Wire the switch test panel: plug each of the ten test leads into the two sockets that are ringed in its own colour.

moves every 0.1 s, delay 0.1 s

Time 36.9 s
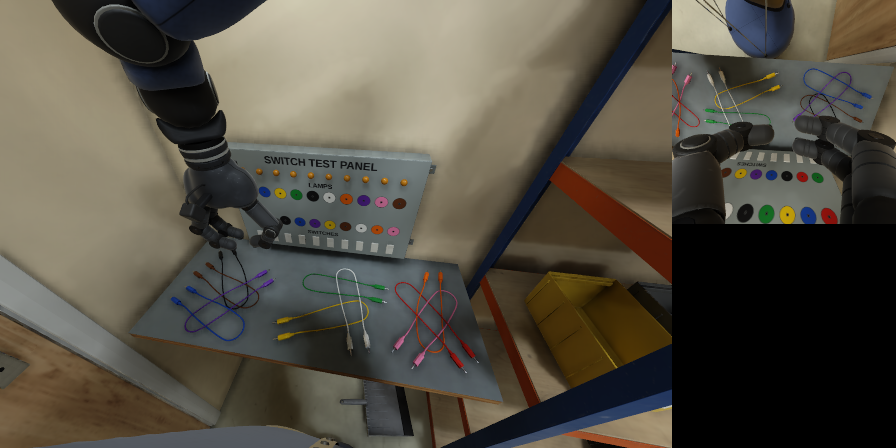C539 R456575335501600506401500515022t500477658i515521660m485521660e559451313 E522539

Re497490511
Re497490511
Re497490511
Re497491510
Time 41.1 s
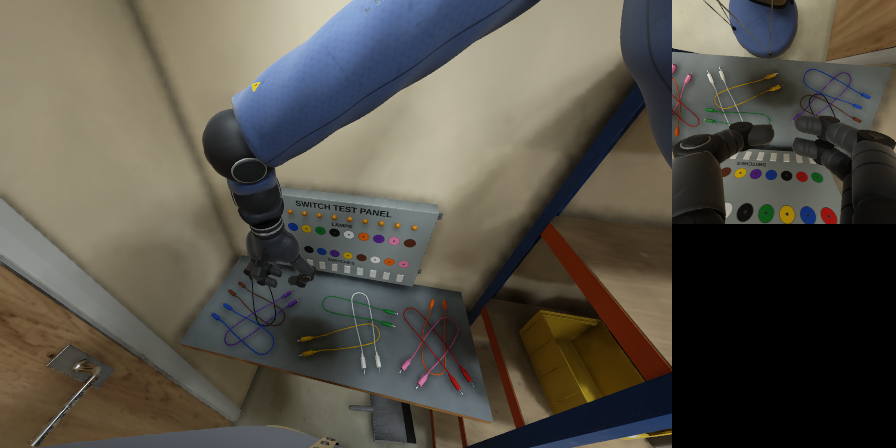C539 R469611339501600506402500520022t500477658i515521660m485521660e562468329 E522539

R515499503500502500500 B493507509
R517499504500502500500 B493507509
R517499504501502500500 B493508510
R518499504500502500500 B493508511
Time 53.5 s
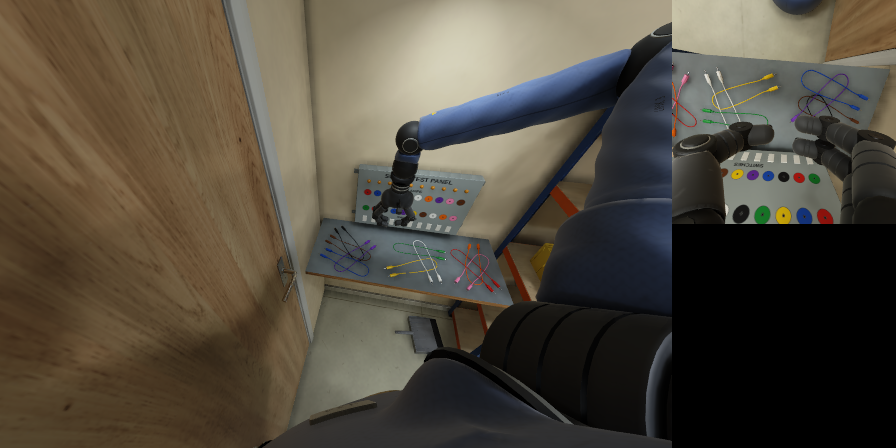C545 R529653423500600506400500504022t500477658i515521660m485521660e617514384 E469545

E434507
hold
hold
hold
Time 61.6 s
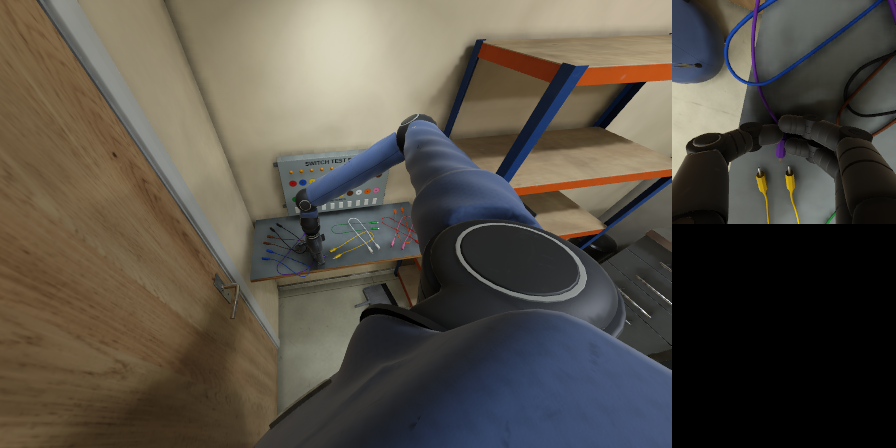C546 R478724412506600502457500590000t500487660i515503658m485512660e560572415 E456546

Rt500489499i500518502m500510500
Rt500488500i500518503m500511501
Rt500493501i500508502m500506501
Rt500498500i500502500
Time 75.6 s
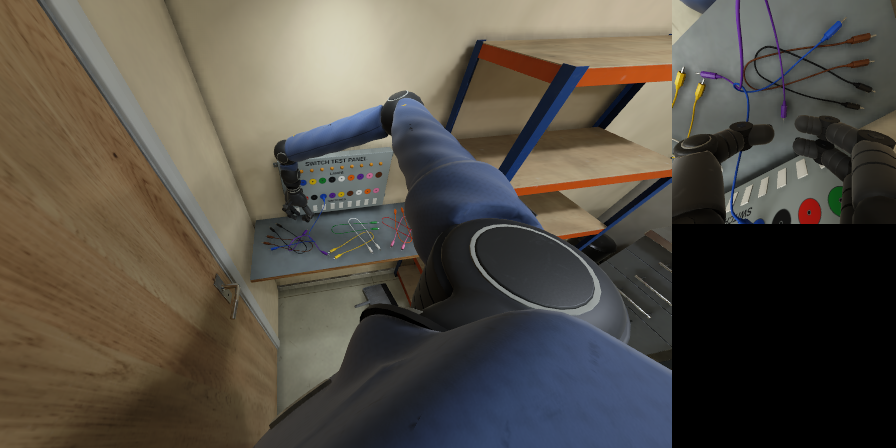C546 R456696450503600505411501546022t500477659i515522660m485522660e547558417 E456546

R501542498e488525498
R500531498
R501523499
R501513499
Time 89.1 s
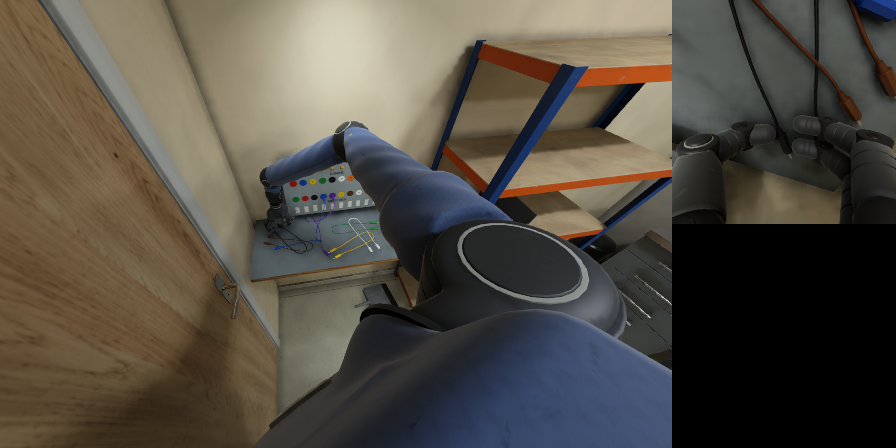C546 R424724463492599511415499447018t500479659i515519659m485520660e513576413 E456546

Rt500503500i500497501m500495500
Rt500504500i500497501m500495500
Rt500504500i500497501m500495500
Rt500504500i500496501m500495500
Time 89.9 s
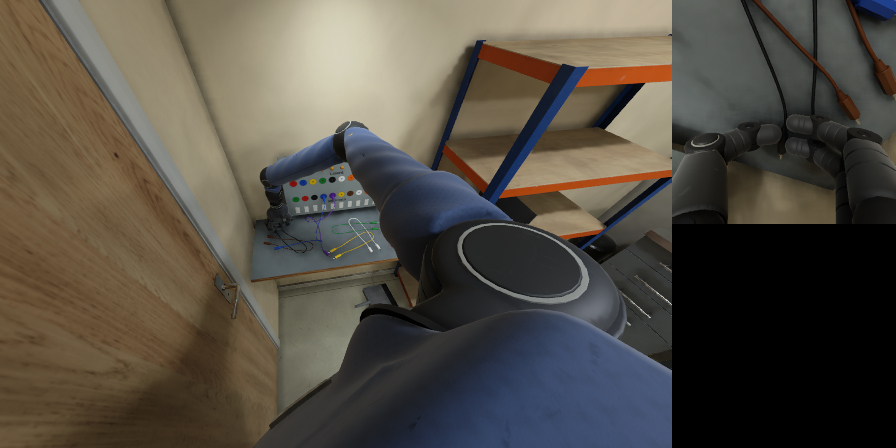C546 R424724463492599511415499447004t500485660i515511660m485513661e513576413 E456546

Rt500505497i500498499m500496498
Rt500513492i500493495m500490495
Rt500519487i500489492m500484491
Rt500521486i500487492m500482490
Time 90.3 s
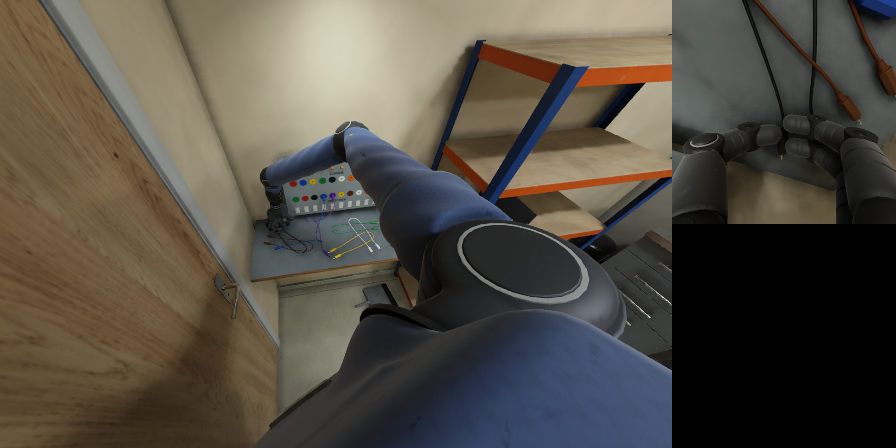C546 R424724463492599511415499447002t500486659i515507658m485513660e513576413 E456546

hold
Rt500521486m500481490
Ri500489493
R500496497m500480490
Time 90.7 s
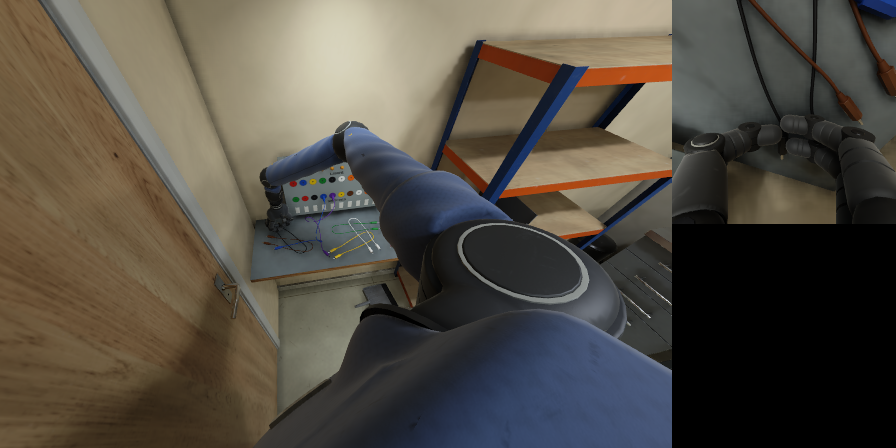C546 R424724464492599512415500447001t500486659i515505658m485514660e513576413 E456546

R500489496
R501477493t500522484i500488492m500479489
R502464489
R502452489e512474506
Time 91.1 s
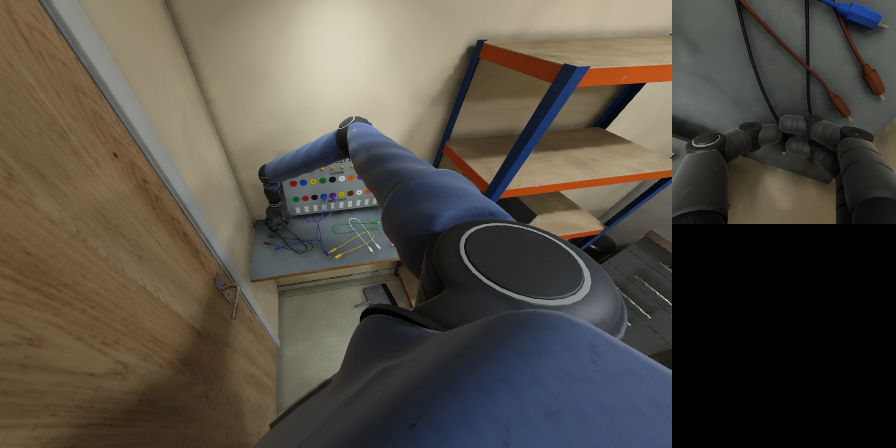C546 R425715461492599512415500447000t500486660i515504657m485513661e518571414 E456546

R502445492e512469505
R501440496e512468504
R501439498e510469503
R511444498
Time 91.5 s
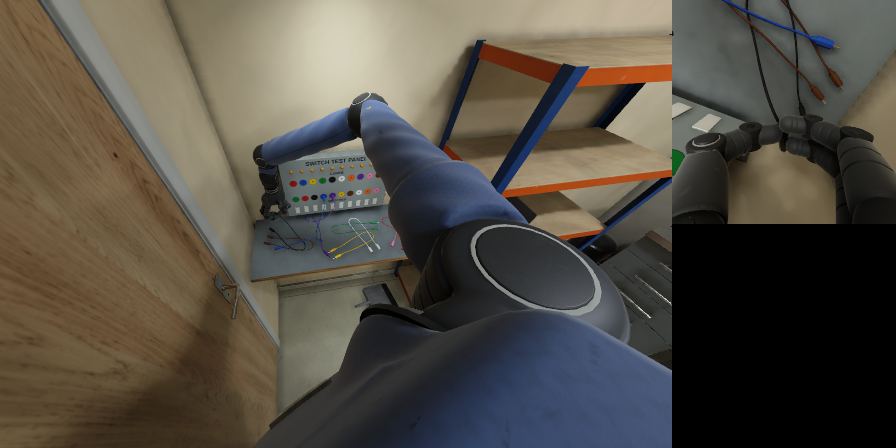C546 R425691459492599512415500447000t500487661i515504657m485513661e525556417 E456546

R525450497
R541466495
R553482495
R559495494498507498500e545497498
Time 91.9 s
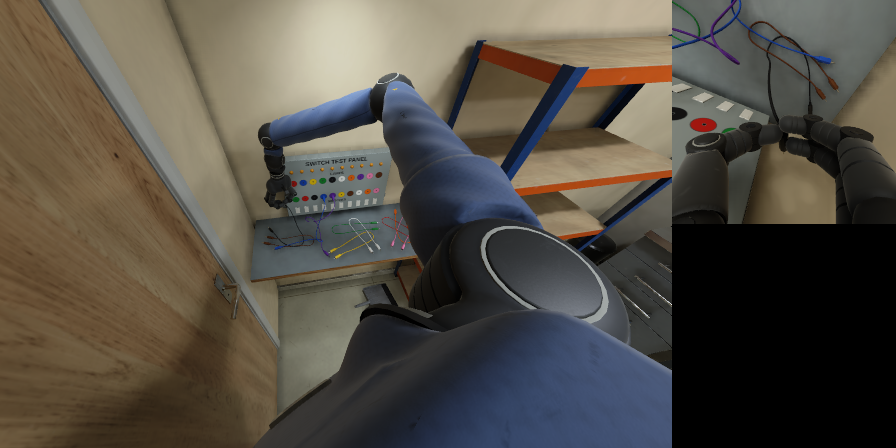C546 R438677458492599512415500447000t500487661i515504657m485513661e539548418 E456546

R559500494496519495500e533501498
R555502496494525494500e524503498
R553504498494524495500
R544508505496517496500
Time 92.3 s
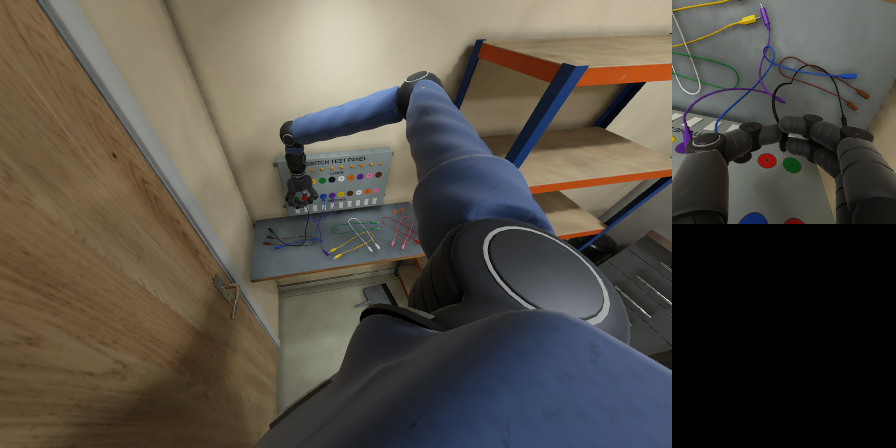C546 R463677457500600507404502472000t500487661i515504657m485513661e556547417 E456546

R531513513
R516514517499502499500
R504512516
R498507510
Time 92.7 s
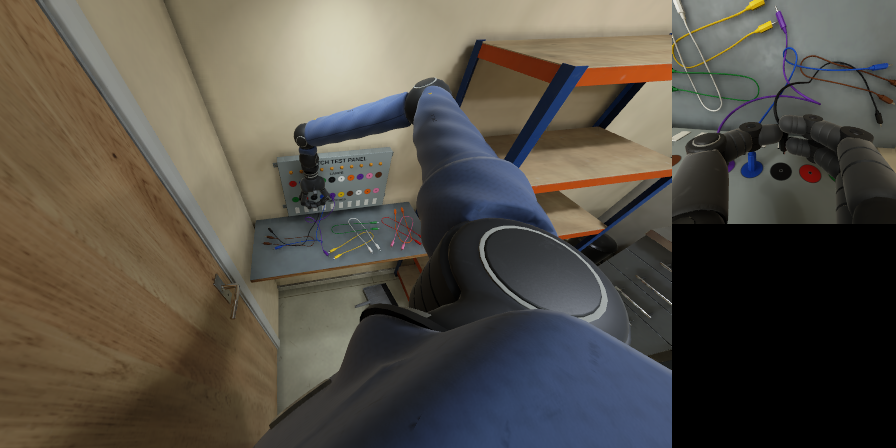C546 R475683463503600504402504483000t500487661i515504657m485513661e562551416 E456546

R498503504
hold
hold
hold
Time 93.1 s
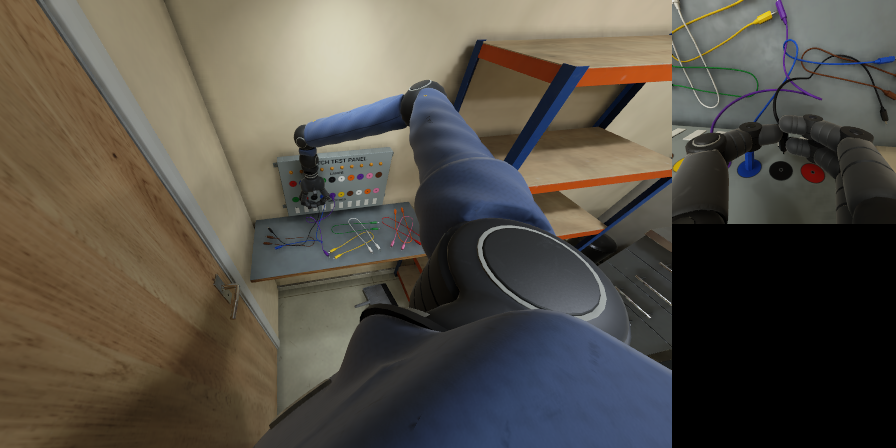C546 R474685465503600504402504483000t500487661i515504657m485513661e560552416 E456546

hold
hold
hold
R500498499501500500500
R500498502507502501500
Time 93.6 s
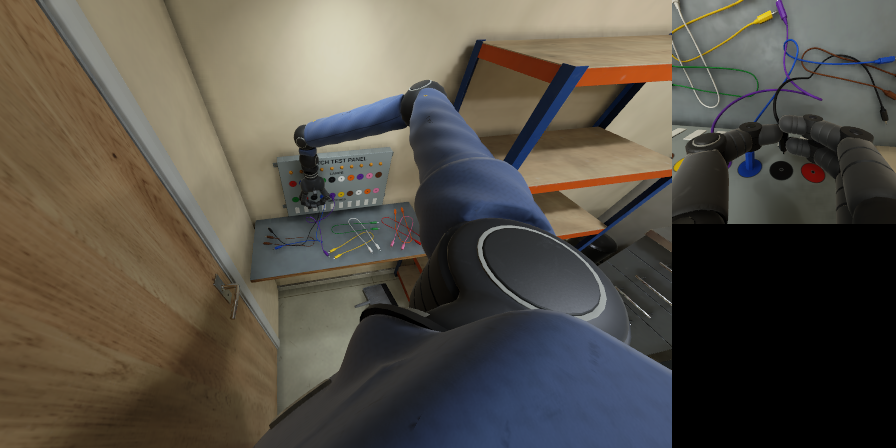C546 R474685465503600504402504483000t500487661i515504657m485513661e560552416 E456546

R499497504512505502500
R498497506511505503500
R497497508508503502500e501499500
R498499506504501501500e496499501
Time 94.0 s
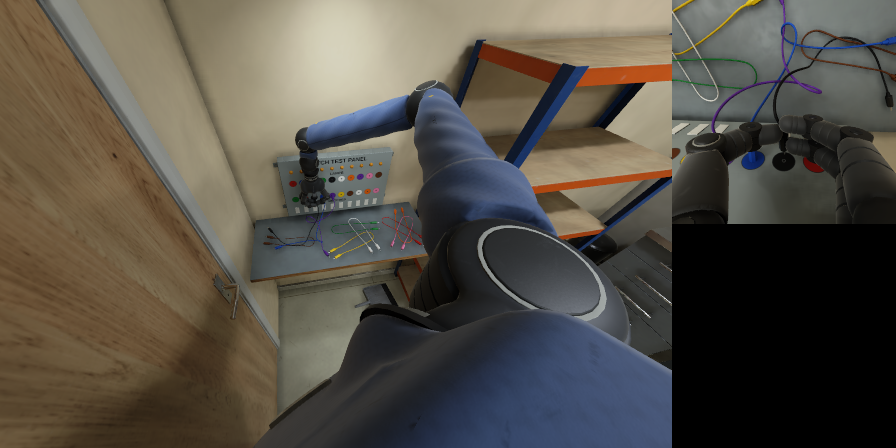C546 R474685468501599517401503488000t500487661i515504657m485513661e564552416 E456546

R498500504e497504500
R499501503501500500500e498505500
R500500502e495501501
R500499501
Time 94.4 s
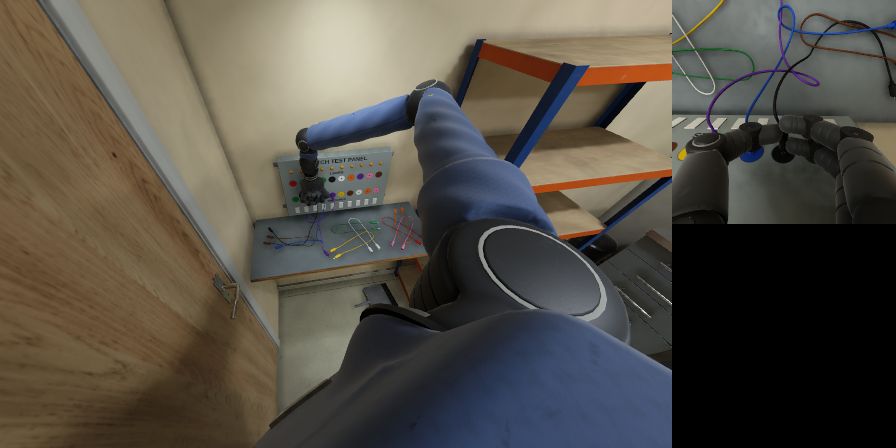C546 R473686471501598520401503489000t500487661i515504657m485513661e563552416 E456546

R499497502
hold
hold
hold
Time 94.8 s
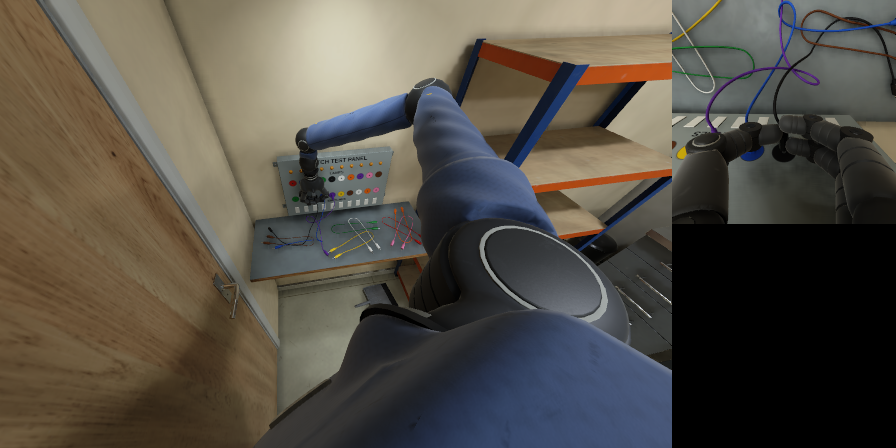C546 R473684472501598521401503489000t500486661i515503657m485513661e562551416 E456546

R499498502
R499498503
R498498504
R498498505
hold
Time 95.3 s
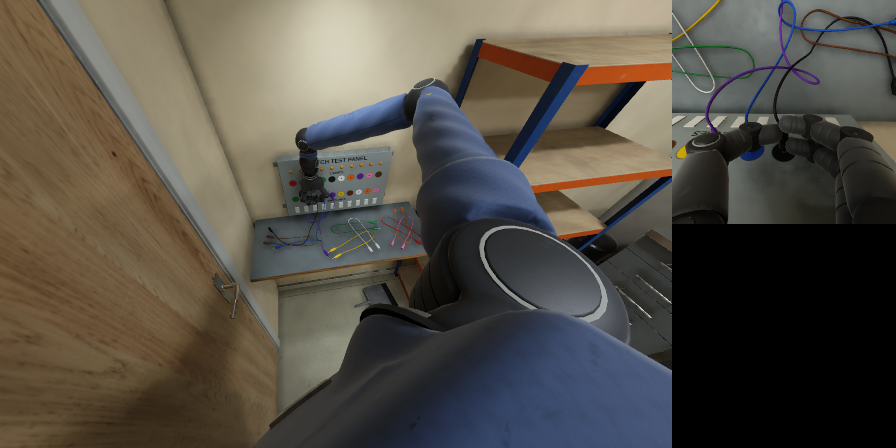C546 R473684473501598520401503489000t500486661i515503657m485513661e562551416 E456546

R499499504
hold
hold
R499498502t500523483m500480489
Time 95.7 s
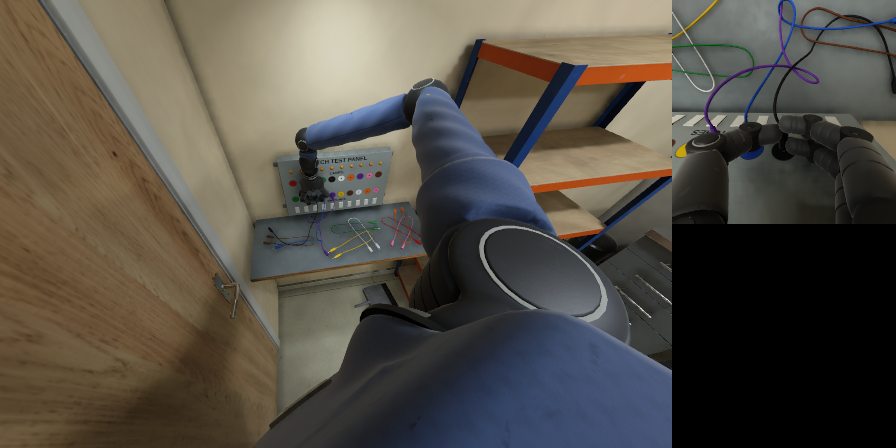C546 R472685473501598521401503489000t500486661i515503657m485513661e561551417 E456546

R500498500t500516488i500496496m500486492
R500498499t500501496i500509501m500499497
Rt500492498i500517503m500508499
R500497498t500490499i500518503m500509500
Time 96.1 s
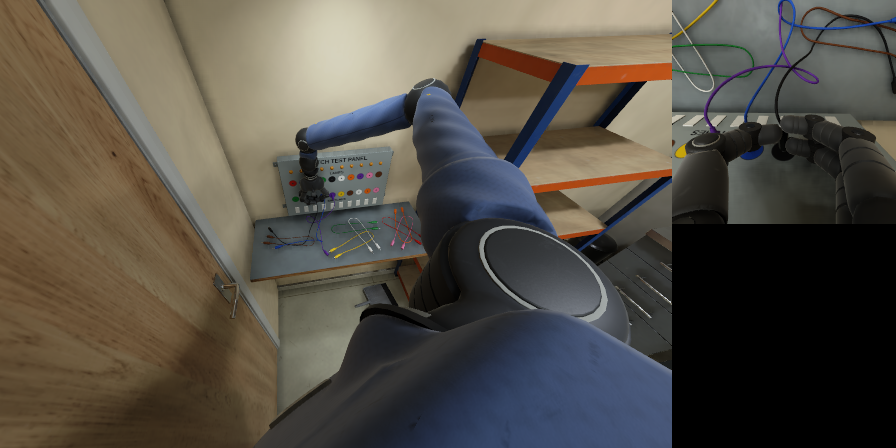C546 R473685472501598521401503489002t500486660i515507657m485513660e562551416 E456546

R500497497499499500500t500489500i500514503m500510501
R501502497493496499500t500495500i500506501m500504501
R502505498489493497500i500501500m500501500
R500504498492495498500t500501500
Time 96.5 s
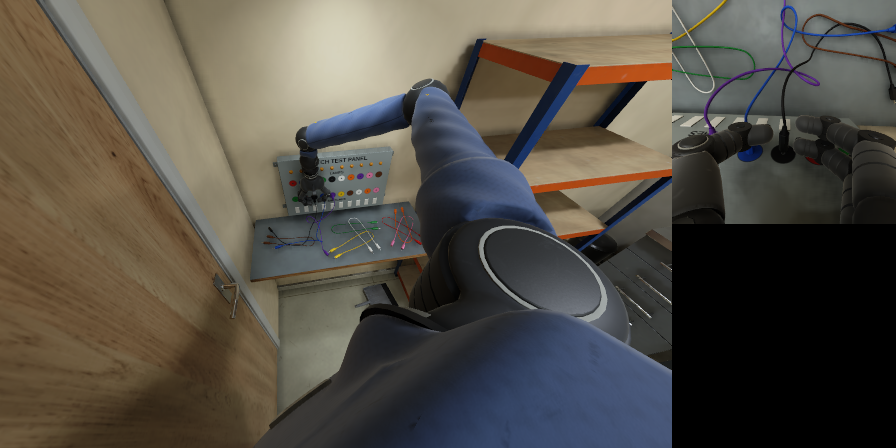C546 R473686472501599514401503485024t500476659i515522660m485522660e561551416 E456546

R500500498497498499500
hold
R500497498t500505500i500496500m500496500
Ri500495500m500495500
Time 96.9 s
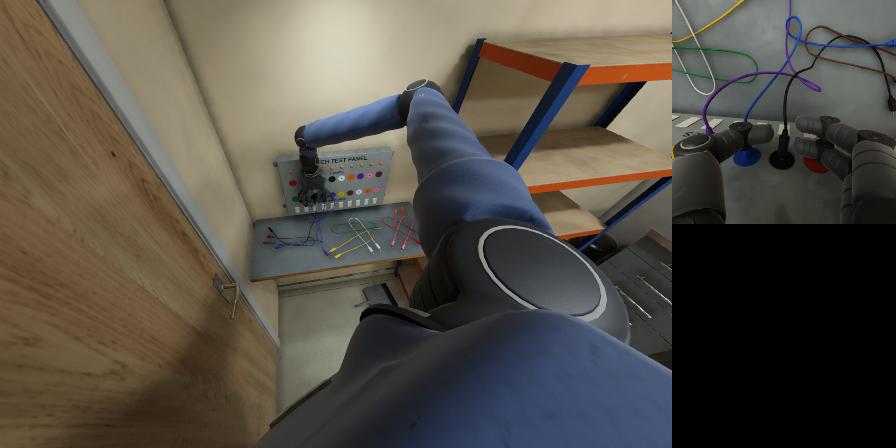C546 R473686472502600509402504481023t500477659i515522660m485522660e558552416 E456546

Ri500495500m500495500
Rt500503500i500495500m500495500
Rt500503500i500495500m500495500
Rt500503500i500495500m500495500
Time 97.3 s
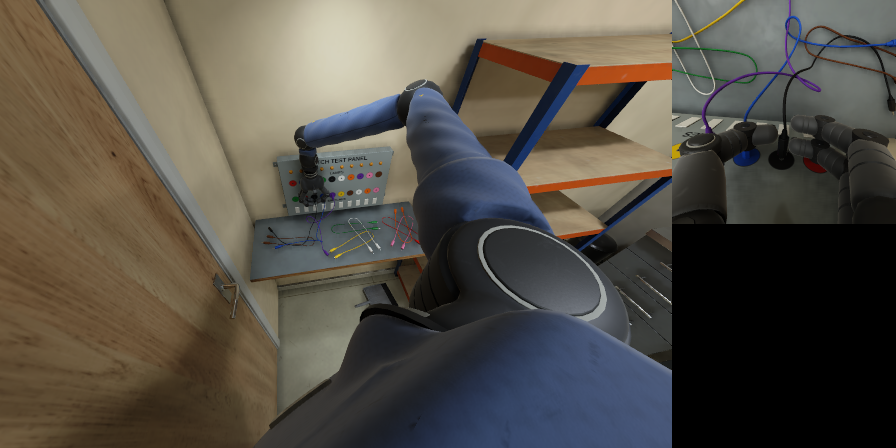C546 R473687472502600509402504481012t500482659i515516660m485516660e557552417 E456546

Rt500504500i500495500m500495500
Rt500504500i500495500m500498500
Rt500499500i500495500m500500499
Rt500503498i500498499m500496498
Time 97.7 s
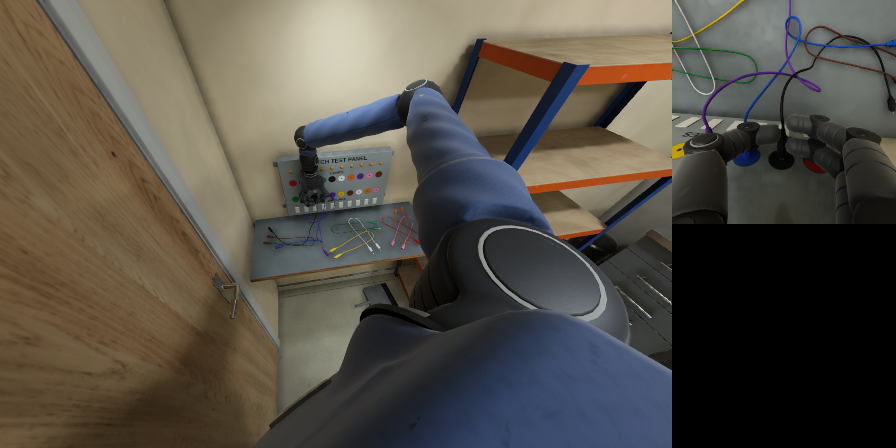C546 R473687472502600509402504481004t500485659i515510660m485513661e557552417 E456546

Rt500511493i500492495m500489494
Rt500518488i500487491m500483491
Rt500520487i500486491m500482490
hold
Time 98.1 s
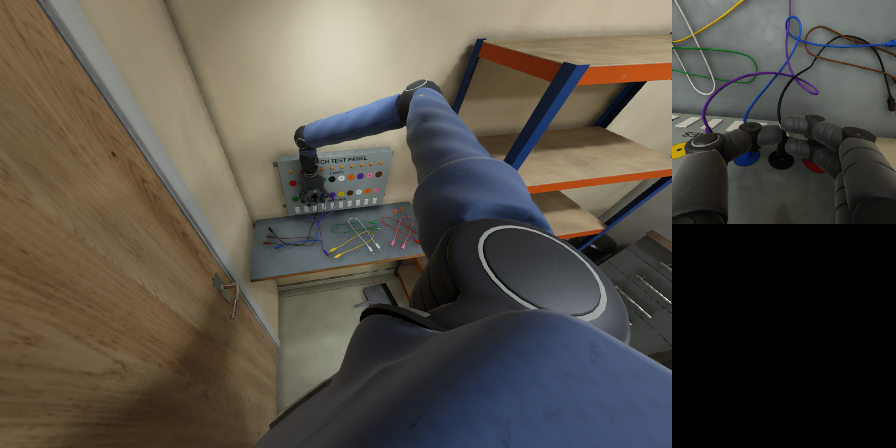C546 R473687472502600509402504481000t500487658i515505658m485512660e557552417 E456546

Ri500489493m500481490
Rt500519487i500488493
hold
Rm500480490
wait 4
R500498501
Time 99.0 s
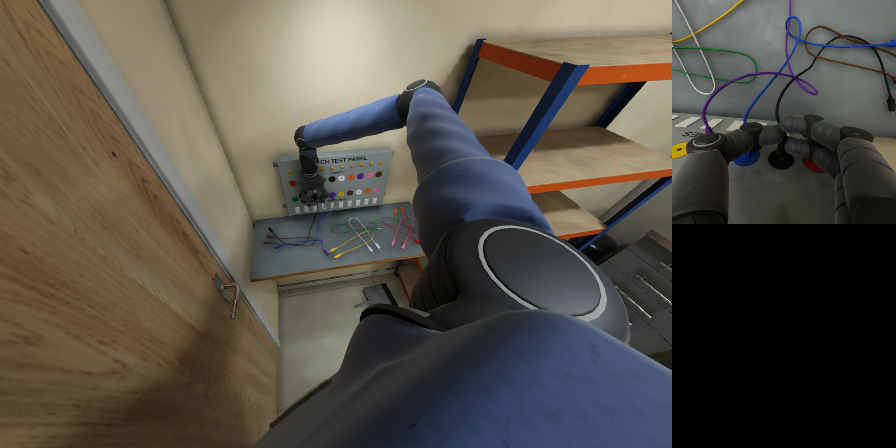C546 R473686472502600509402504481000t500488659i515504658m485512660e558552417 E456546

R500498503
R500498504
R499497505
R499497506
